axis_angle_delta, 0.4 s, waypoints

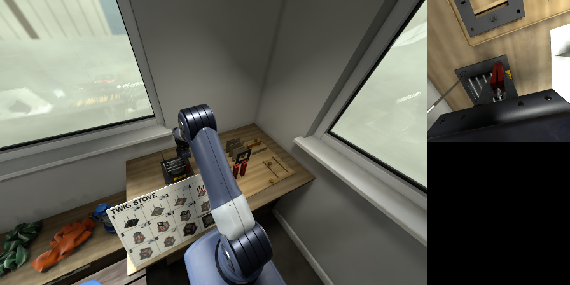R 600 28 122, 1 0 -100, -100 1 -1, 24. Base. Camera 17 118 813, 66 -31 -69, -43 -90 0

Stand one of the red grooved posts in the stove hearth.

position: -0.1 -0.2 -0.2; rotation: -0.32 0.95 0.00 0.7; gripper: 3.6
base: 0.0 -0.1 0.0
